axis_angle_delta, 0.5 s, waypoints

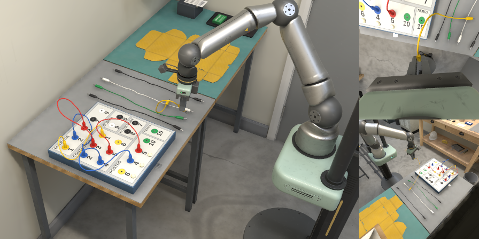R 508 192 207, 4 1 -100, 28 -96 0, 11. Camera -1 1363 1284, 30 -68 -67, -89 -45 6

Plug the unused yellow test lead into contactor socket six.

position: 15.8 10.5 -2.4; rotation: 0.28 -0.95 0.17 11.7; gripper: 0.0
